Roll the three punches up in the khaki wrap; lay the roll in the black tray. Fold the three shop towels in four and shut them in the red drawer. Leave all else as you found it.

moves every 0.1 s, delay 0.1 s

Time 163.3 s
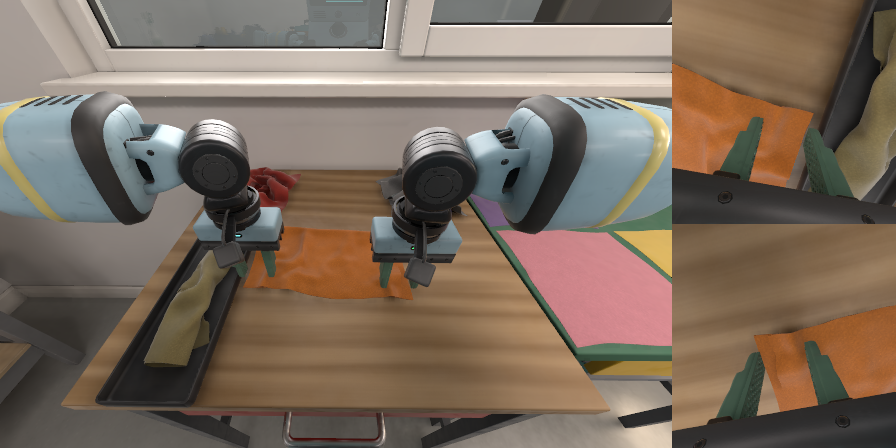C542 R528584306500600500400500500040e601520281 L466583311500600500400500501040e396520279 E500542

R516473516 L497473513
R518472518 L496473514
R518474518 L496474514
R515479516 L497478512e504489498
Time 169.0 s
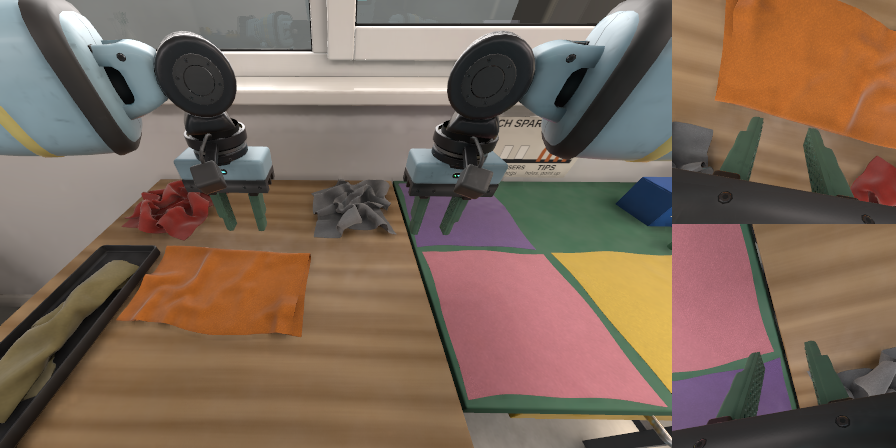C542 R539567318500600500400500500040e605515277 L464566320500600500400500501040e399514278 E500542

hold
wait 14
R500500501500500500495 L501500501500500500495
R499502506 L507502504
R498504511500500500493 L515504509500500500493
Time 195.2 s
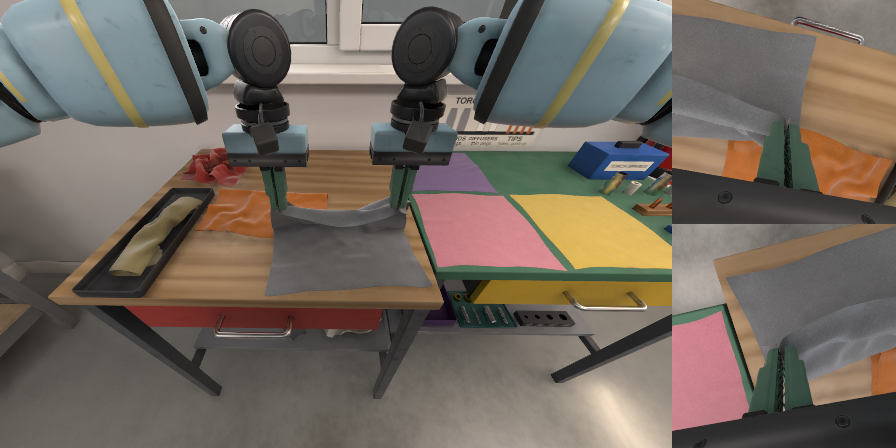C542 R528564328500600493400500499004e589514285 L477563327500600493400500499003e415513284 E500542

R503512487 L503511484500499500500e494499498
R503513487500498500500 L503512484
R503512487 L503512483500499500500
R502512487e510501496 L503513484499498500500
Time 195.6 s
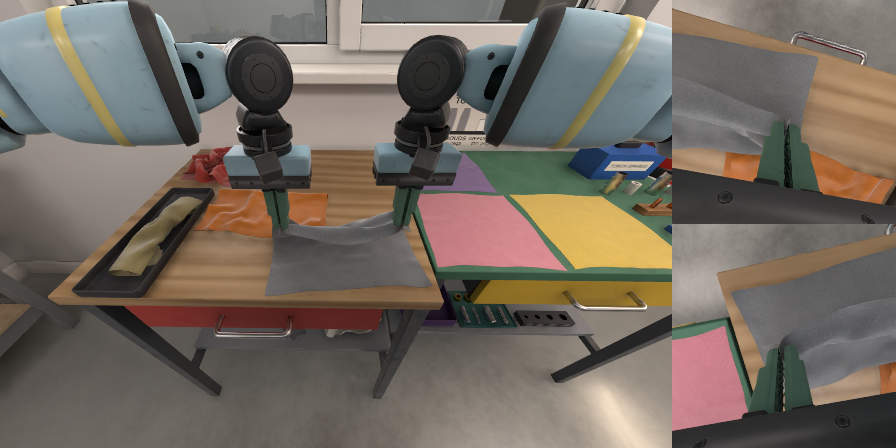C542 R529569322500600493400500497004e593516284 L478568320500600493400499498003e412514284 E500542

R502513487500499501500 L503512485
R503513488 L502512486500499500500
R503513488500498500500 L503513486
R502513488 L503514486500498500500
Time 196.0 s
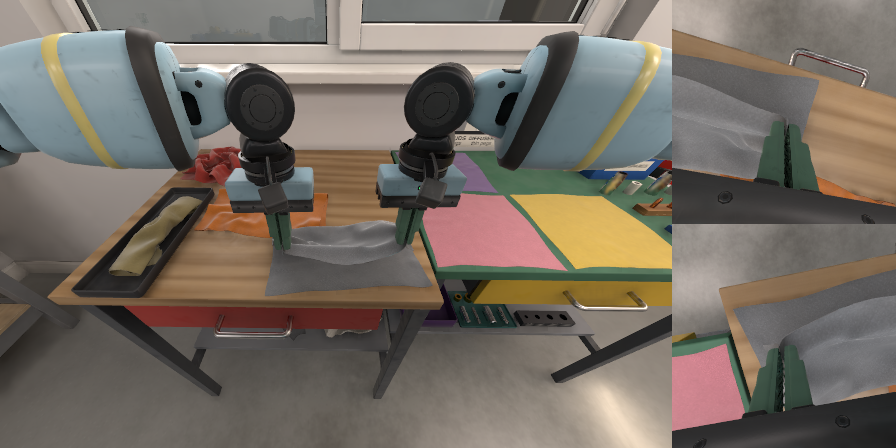C542 R530575317500600494400499495004e598518282 L480574313500600493400499496003e410515283 E500542

R502514488500499500500 L502514485
R503514489500499500500 L502514486501499500500e497500499
R502514490500499500500 L502514489501499500500
R502513492501499500500 L502512492
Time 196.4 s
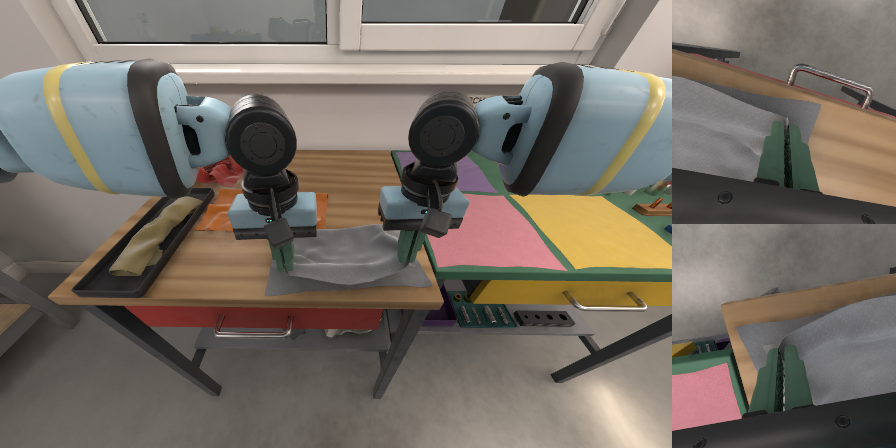C542 R531581312500600494400499493004e600520282 L481580308500600494400499493003e409516283 E500542

R502511495501499500500 L502511494500499500500
R501509498 L501509496501499500500
R500509498 L501509498
R500508499501500500500 L500508499501500500500
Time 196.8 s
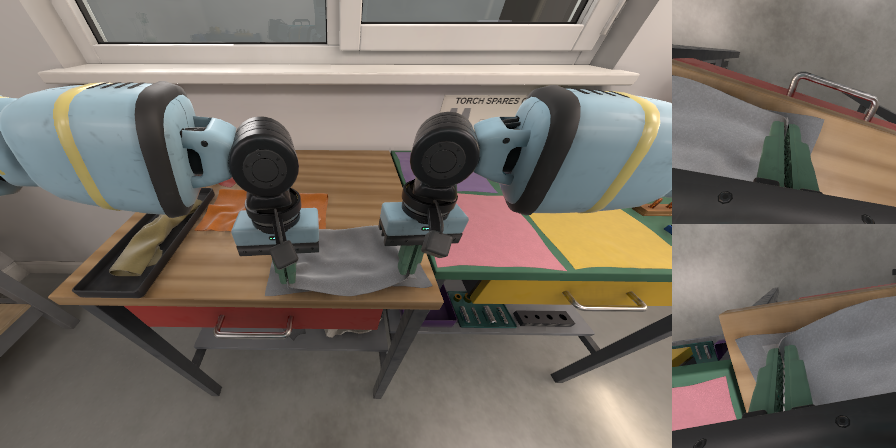C542 R532586310500600495400499493004e602523282 L481585306500600495400499492003e409518284 E500542

R501507500502500500500 L500507500502500500500
R500506500 L501506501
R499505501501500500500 L502505501501500500500
R498505502502500500500e499498500 L503505501501500500500
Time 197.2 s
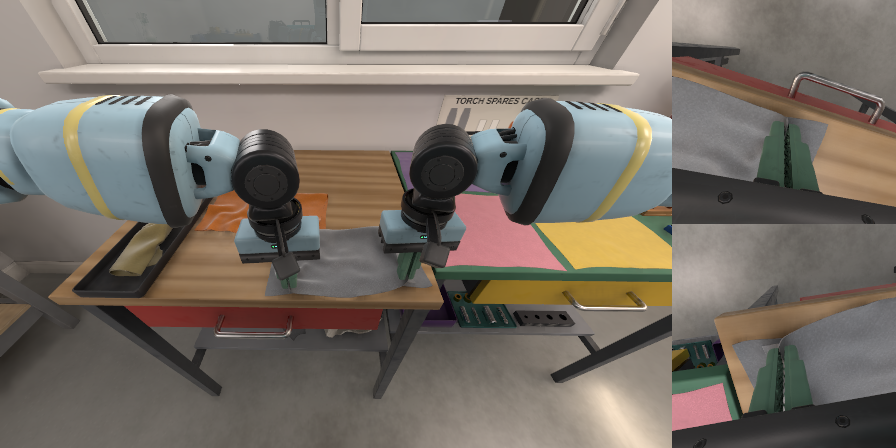C542 R532588311500600497400500493004e602524282 L482587306500600497400500492003e409519284 E500542

R498505502 L503505502502501500500
R497504502501500500500 L503504502
R497503502501500500500 L503503502501500500500
R497503501501500500500 L502503502
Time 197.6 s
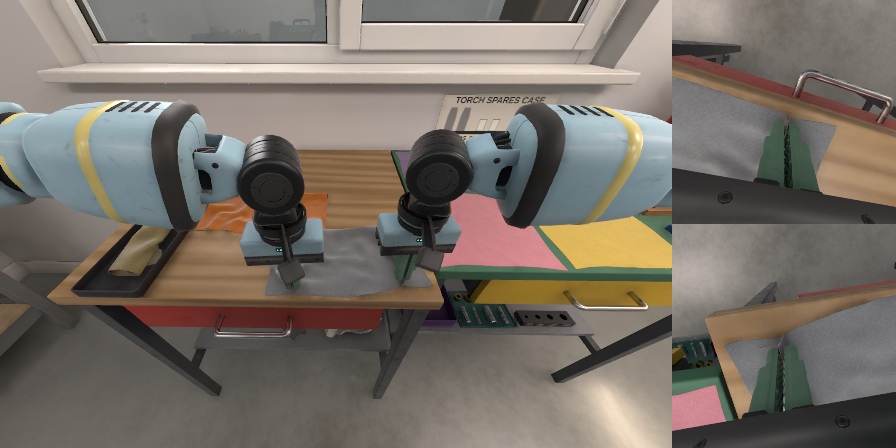C542 R530590311500600499400500493004e601523282 L483589306500600499400500493003e410520285 E500542

R498503501501500500500 L501503501501500500500
L501502501
hold
hold
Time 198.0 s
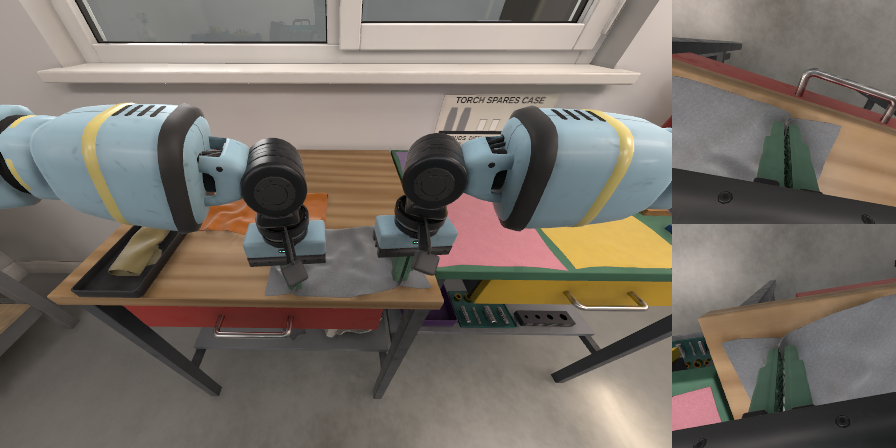C542 R530590312500600500400500493004e601523283 L483589307500600500400500493003e410520285 E500542

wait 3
R502500500 L498501500
R503501500 L496501499e497497498
R504501499 L495502499
R505501499 L495501499
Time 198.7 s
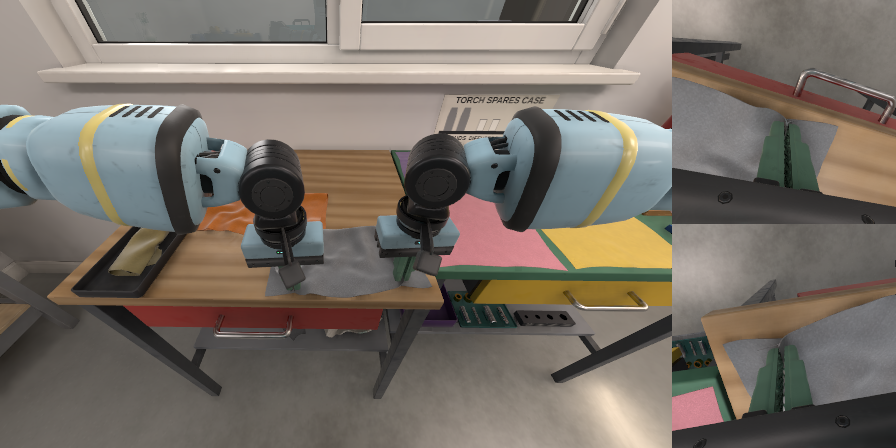C542 R531591311500600500400500493004e602524282 L482590307500600500400500493003e409519285 E500542

R505501499 L496501499
R504501499 L497500500
L498500500
hold
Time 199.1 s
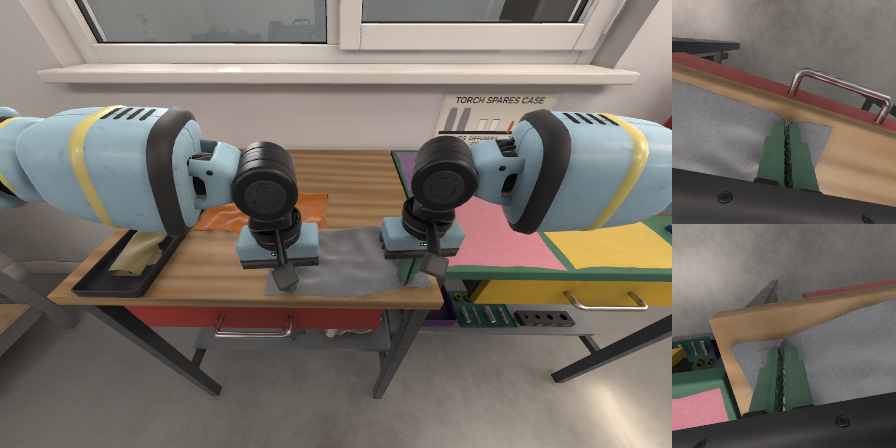C542 R533591311500600500400500493004e603524281 L481590306500600500400500493003e408520284 E500542

hold
hold
R501500500500500500503 L499500500500500500505
R502500500500500500508 L498500500500500500509
R503501500 L497500500
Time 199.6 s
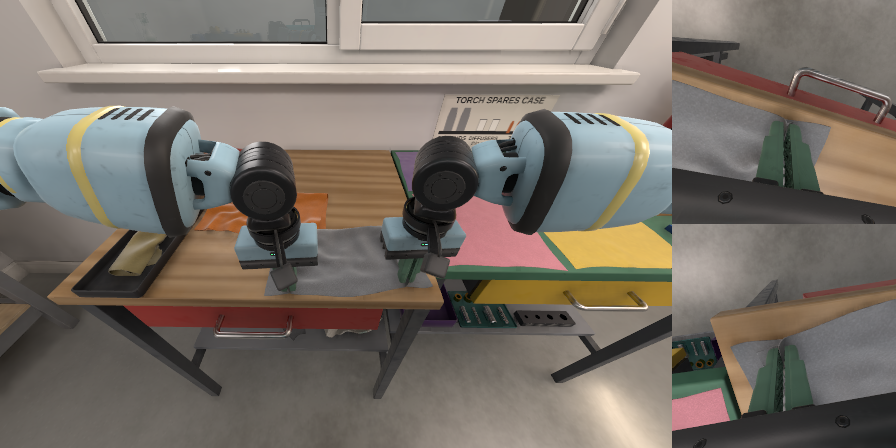C542 R533591311500600500400500493012e603524281 L480590306500600500400500493012e408520284 E500542

R504501500500500500509 L496501500500500500509
R504501500 L496501499
R504500500500500500508 L496501499500500500508
R504500500 L496500500
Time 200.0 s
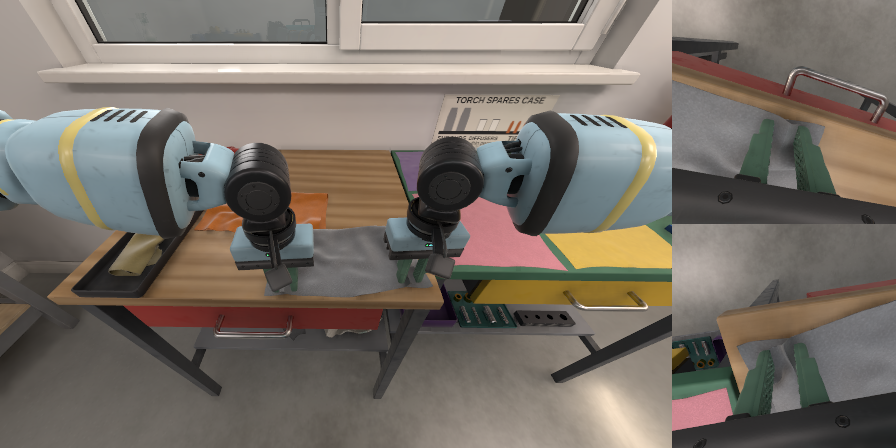C542 R535591311500600500400500493029e605524281 L478590306500600500400500493029e406520283 E500542

R505500500500500500507 L496500500500500500507
R504501501 L496500500
R504501501500500500504 L496501500500500500504
R503500500 L497501500
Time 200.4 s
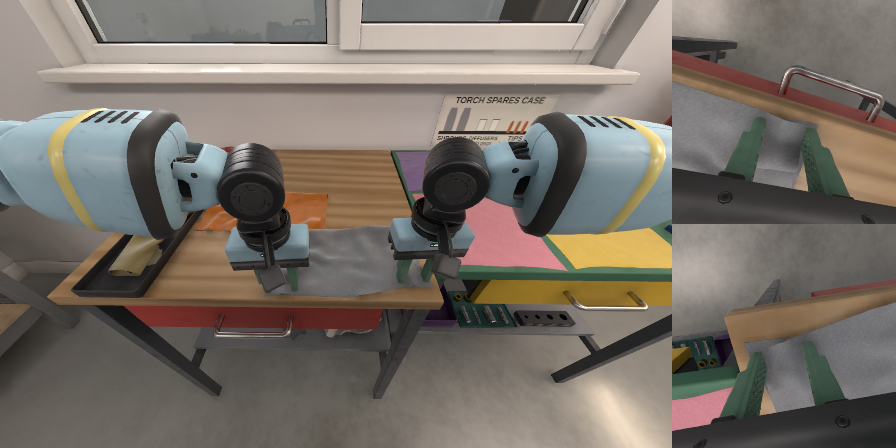C542 R537592311500600500400500493040e606525280 L477591306500600500400500493040e404520283 E500542

R502500500 L498500499
hold
L499500500
hold
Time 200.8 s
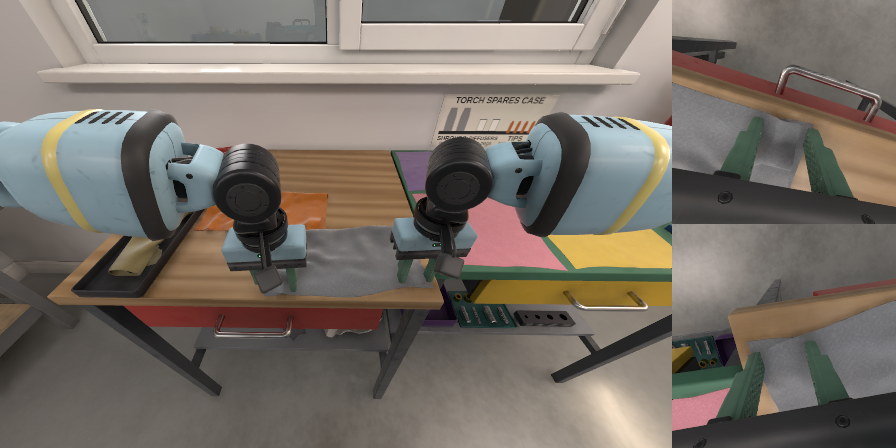C542 R537592311500600500400500493040e607525280 L476591306500600500400500493040e404520283 E500542

hold
R500496500 L500497500
R500492500 L500492500
R500489500 L500488500
R500487500 L500487500
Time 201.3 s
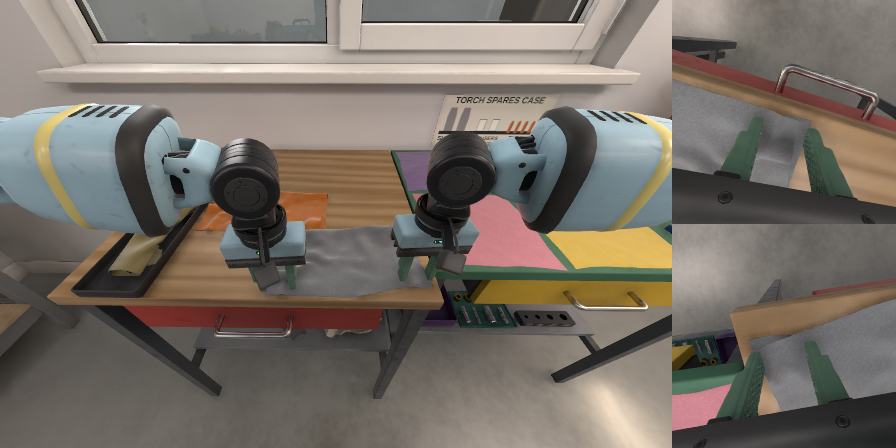C542 R537588311500600500400500493040e607524279 L476587306500600500400500493040e404519282 E500542

R501485501e499491498 L498486503
R501483503500501500495e499488497 L496484505500501500495
R502481505500502500500e498490498 L493481509
R503479507500502500496 L490479512500502500495
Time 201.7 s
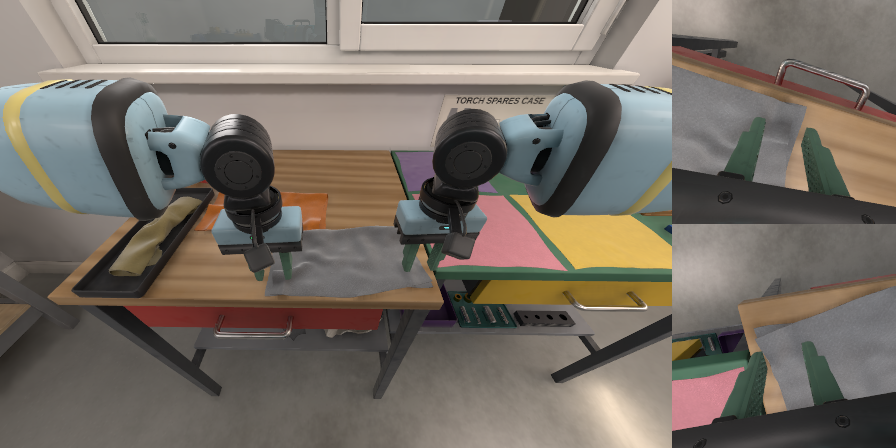C542 R538580313500600500400500494031e607520278 L474579309500600500400500494031e402516281 E500542

R504478509500503500500 L488478515500503500500
R504479510500503500496 L487479516499503500496e496493495
R504479510500503500500 L487479516500503500500e497492495
R504481509500503500500 L488481514500503500500
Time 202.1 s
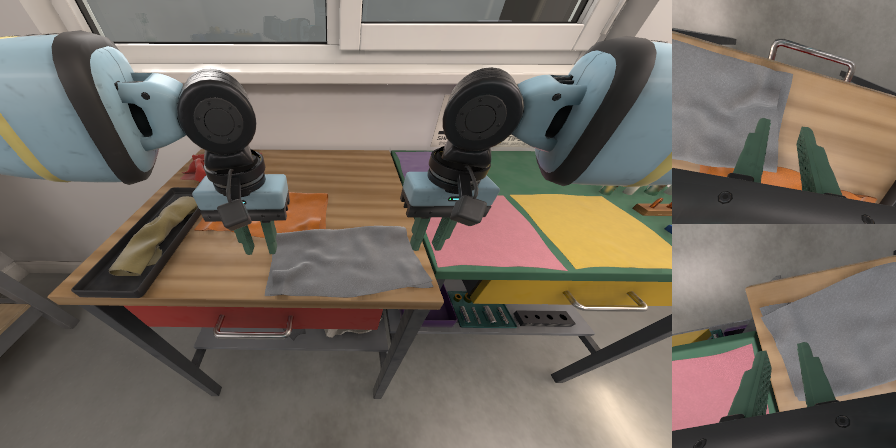C542 R540571317500600500400500499027e606516277 L468570316500600500400500499027e400513278 E500542

R503484507500502500500 L490484511500502500500
R502489505500502500500 L492489509500502500500
R501494503 L496494506
R501498501500500500497 L499498502500500500497
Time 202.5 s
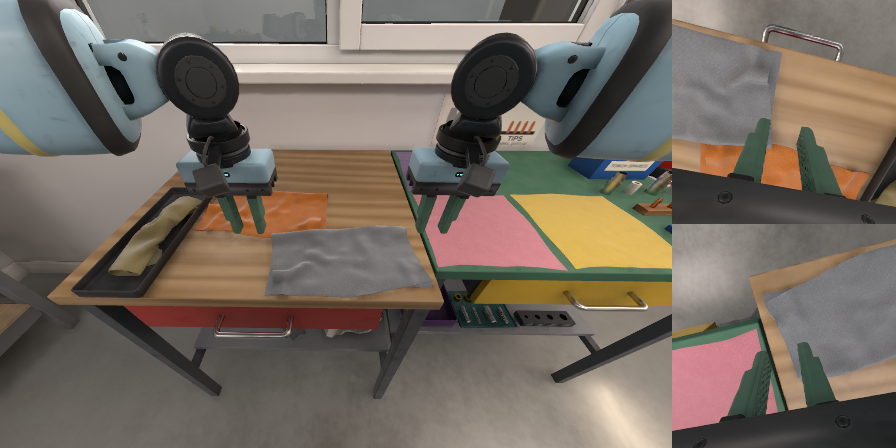C542 R540567319500600500400500501027e605515277 L465566319501600500400501501027e400512278 E500542

R500500500500500500497
R500500500
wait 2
B501501500
B502503500
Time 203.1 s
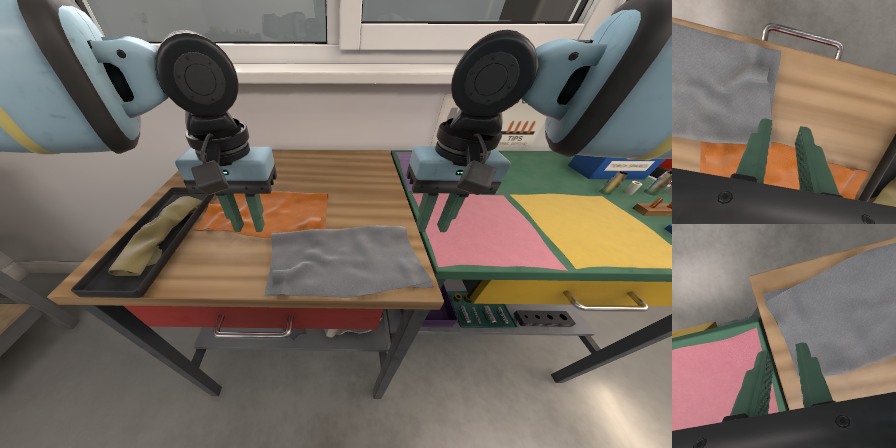C542 R540567319500600500400500501024e605515277 L465566319500600500400500501024e400512278 E500542

B505507500
B507511500
B510515500
B512519500
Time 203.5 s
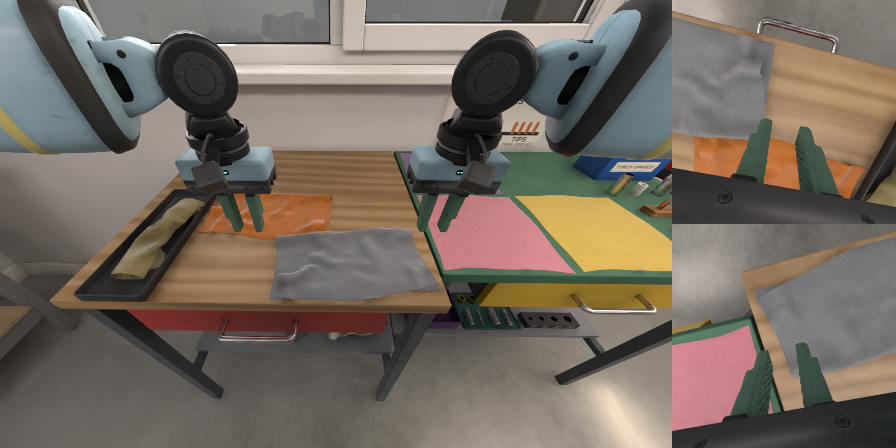C542 R540567319499600500400499501024e605515277 L465566319500600500400500501024e400512278 E500542

B514522499
B516525499
B518528499
B520531500
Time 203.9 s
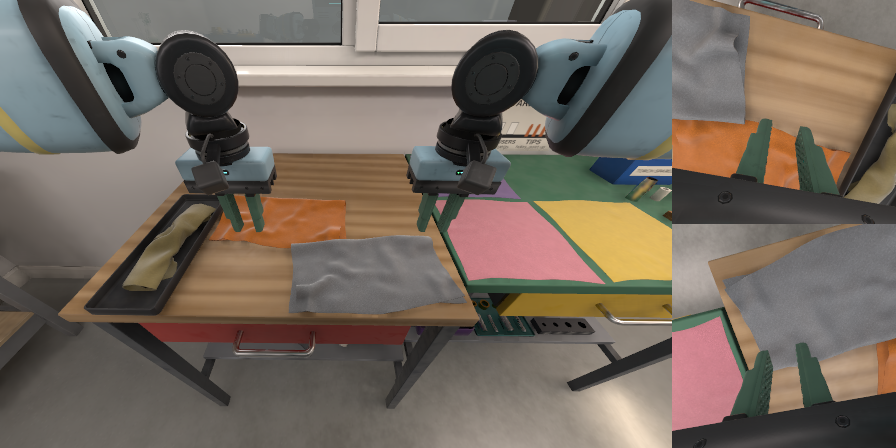C542 R540567319499600500400499501024e605515277 L465566319500600500400500501024e399512278 E500542

B521532500
B522534499
L500500500 B523536499
B524537499
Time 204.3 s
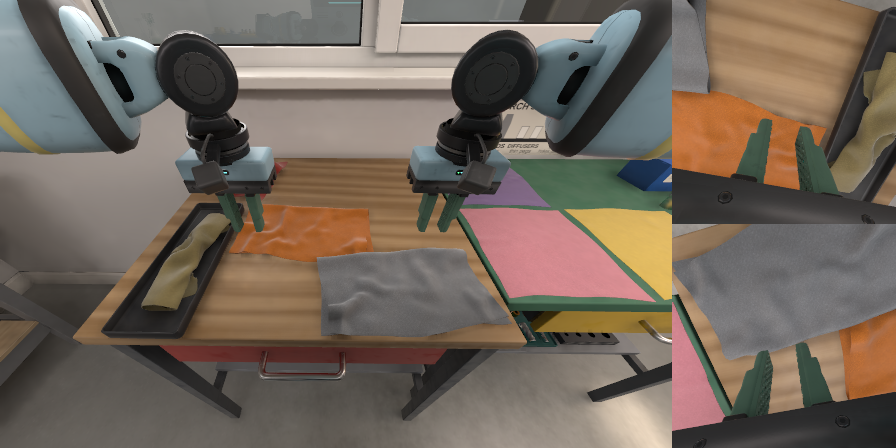C542 R540567319500600500400500501024e607515276 L465566319500600500400500501024e402512276 E500542

B525538500
B525538500
B525538499
B524538499
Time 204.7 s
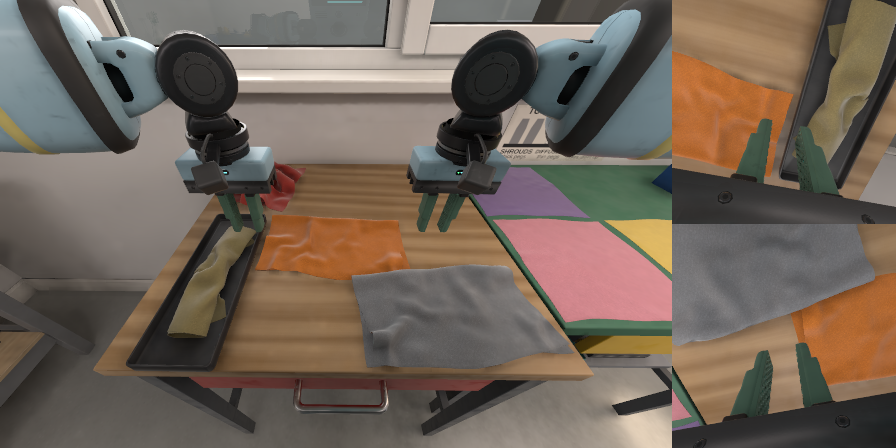C542 R540567319500600500400500501024e605515277 L465566319500600500400500501024e400512277 E500542

B524537499
B523536500
B522534500
B521532499
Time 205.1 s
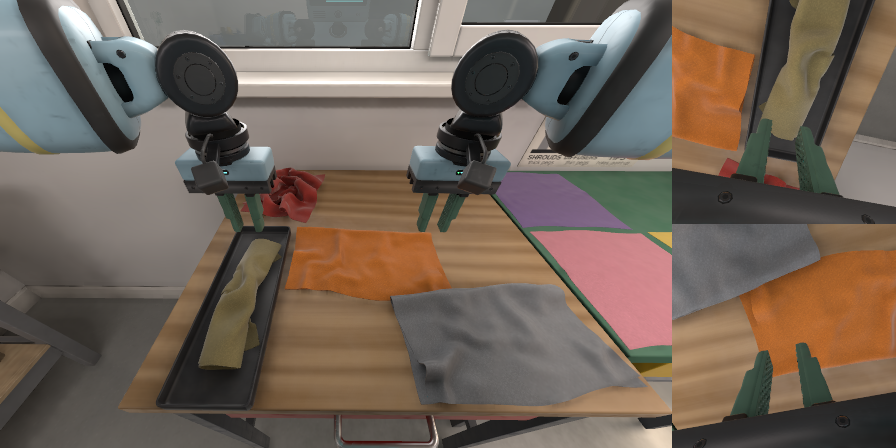C542 R540567319500600500400500501024e607515276 L465566319501600500400501501024e401512276 E500542

B520530499
B518528499
B516525500
B514522500
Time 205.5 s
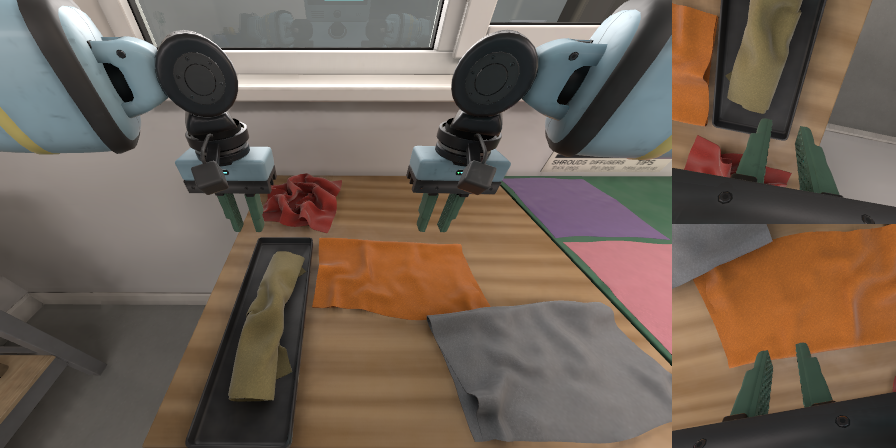C542 R540567319500600500400500501024e606515277 L466566319501600500400501501024e400512277 E500542

B512518500
B509515499
B507511500
B505507500
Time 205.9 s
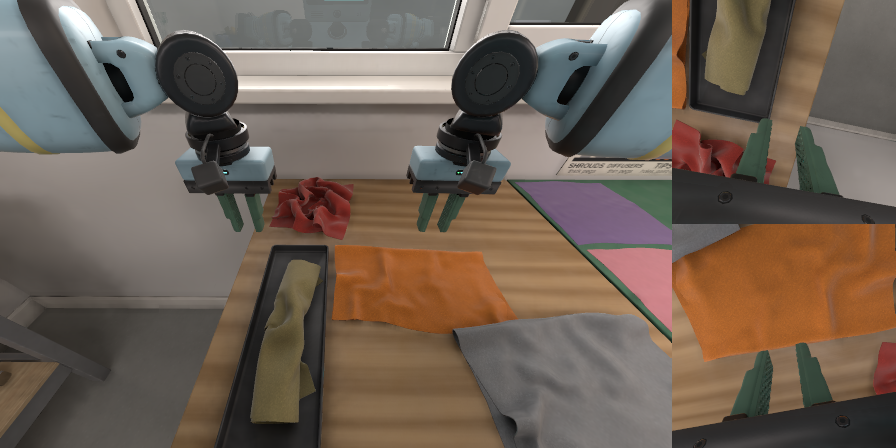C542 R540567319500600500400500501024e606515277 L466566319501600500400501501024e400512277 E500542

hold
hold
hold
hold
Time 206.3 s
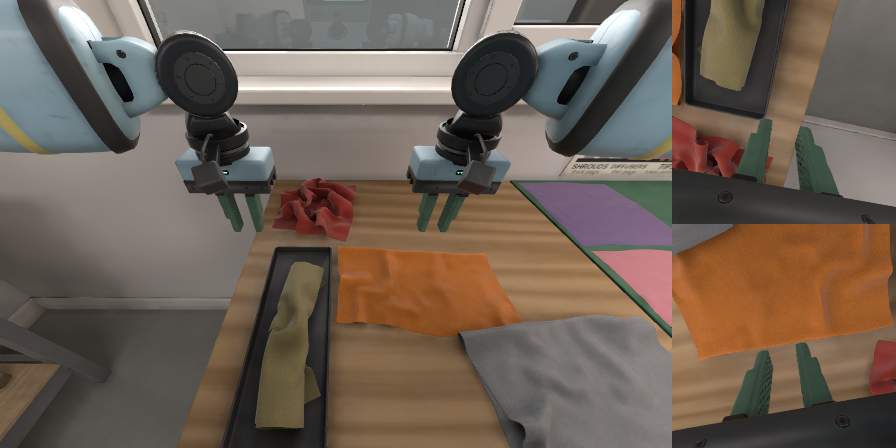C542 R540567319500600500400500501024e605515277 L465566319500600500400500501024e399512278 E500542

hold
hold
hold
R492502505500500500497 L500502507500500500497
R483504510500500500494 L501505514500500500494
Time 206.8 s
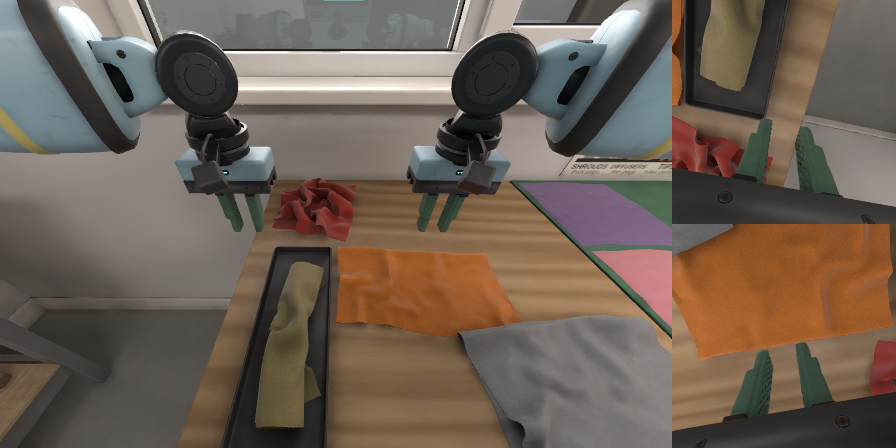C542 R540567319500600500400500502024e604515278 L465566319500600500400500501024e400513278 E500542

R476505513 L501507519
R474505515500499500496 L501507522500499500495
R472506517 L501507523
R471508517501500500496 L501508524500500501497
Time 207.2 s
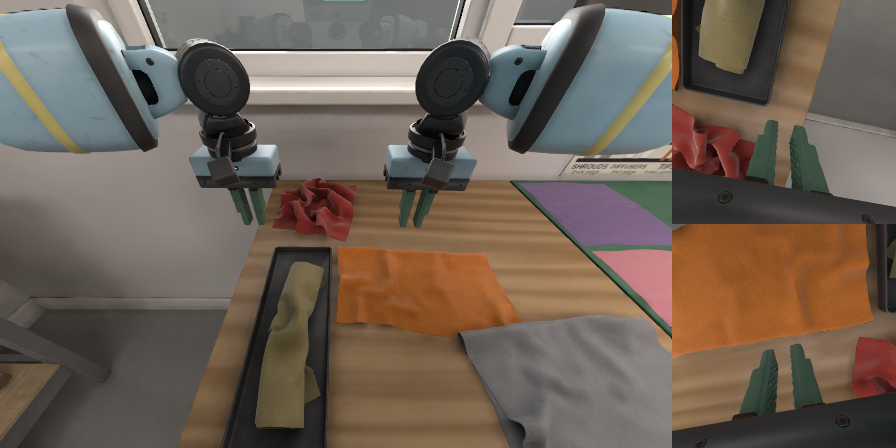C542 R530569325500600500400500501014e593516284 L466569328501600500400501500013e405516282 E500542

R473508516501500500500e470502511 L501509523
R476508514e472501508 L501510521501500500500e512504507
R479510512 L501510518
R481512511500500500497 L501511516501500500497
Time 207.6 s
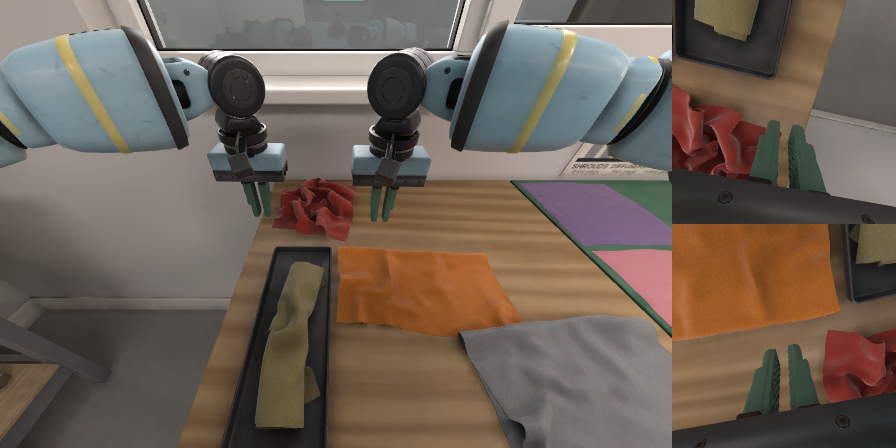C542 R518573332500600500400500500010e581518288 L466573338500600500400500500010e411518285 E500542

R482515511 L501514516500500500500
R482516510501500500495 L501515516500500500495
R484516509 L501515514
R486515508 L501513512
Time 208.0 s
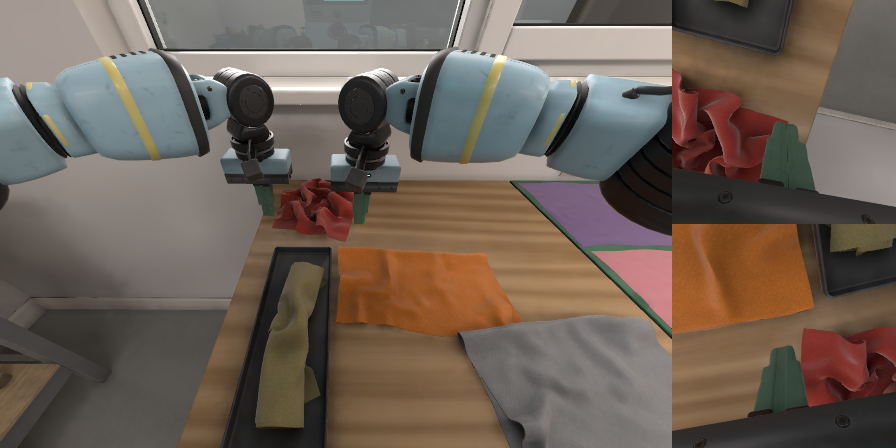C542 R509580337500600500400500500000e572522291 L467579345500600500400500501000e415523288 E500542

R488513507 L501511510
R491510505 L501508508
R496505502 L500505504
R499501501
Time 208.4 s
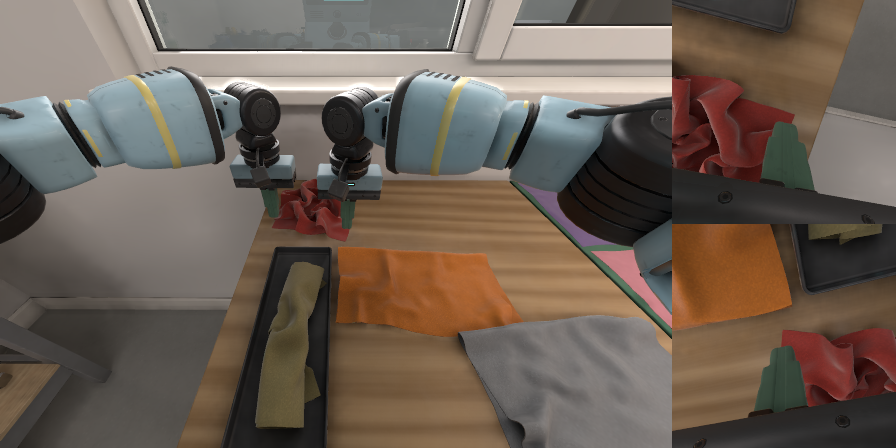C542 R506584339500600500400500501000e567525292 L467583348500600500400500500000e418526289 E500542

hold
hold
R499503499 L500503499
R498507499 L500507498
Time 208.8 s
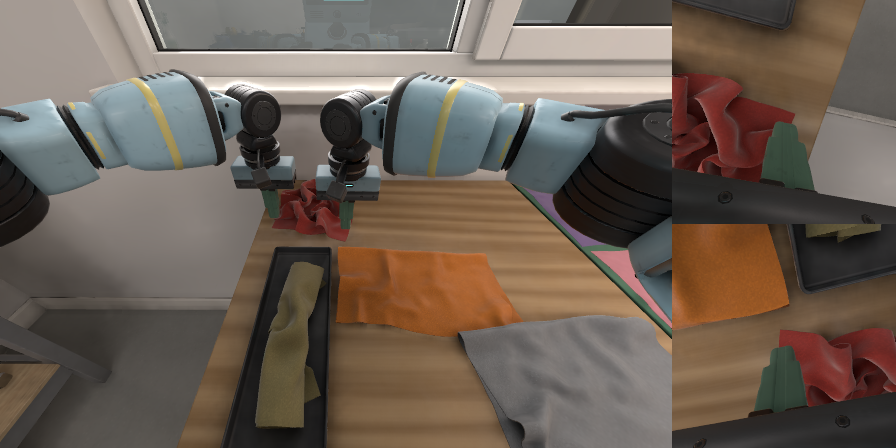C542 R505585339500600500400500501000e567526292 L467584348500600500400500500000e418526289 E500542

R498510499 L500510497
R498510499 L501510496
R498510499 L501510496
R498509499 L500510497
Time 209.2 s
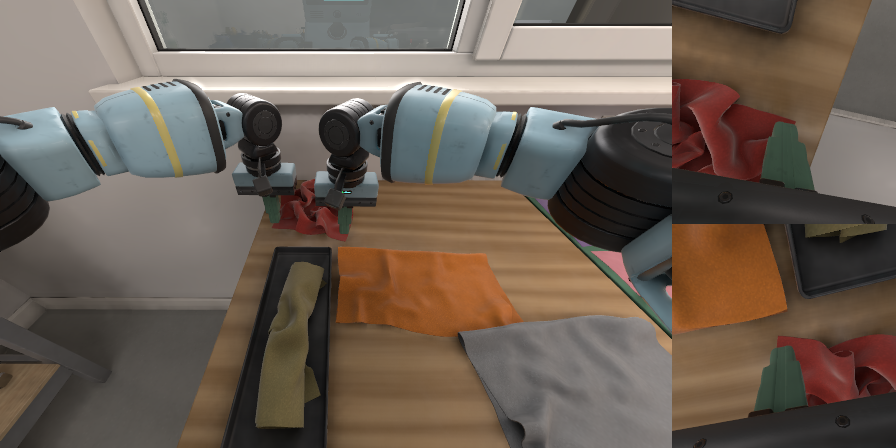C542 R505589338500600500400500501000e566528292 L468588347500600500400500500000e416528289 E500542

R499508499 L499508499e499501500
R500507500 L500506501e500499499
R500506500e499499500 L501504501
R500505500 L501504500
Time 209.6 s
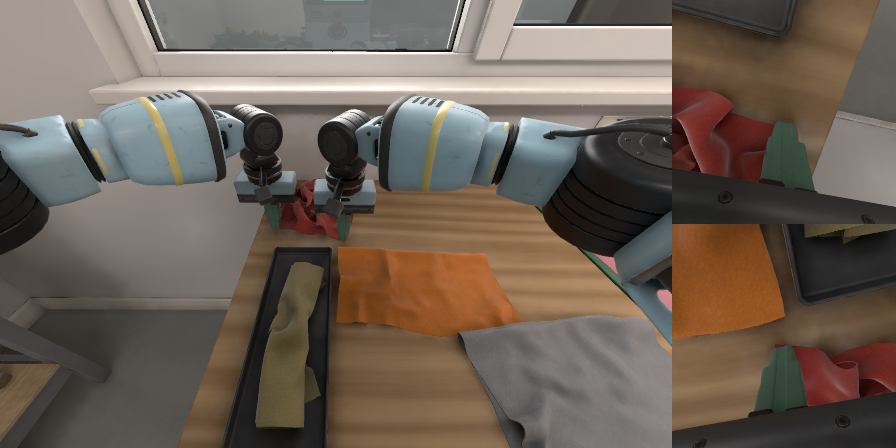C542 R504592338500600500400500501000e566529292 L467590347500600500400500500000e416528289 E500542

L500502500
hold
hold
R504502500 L500502499
R509502501 L500502498
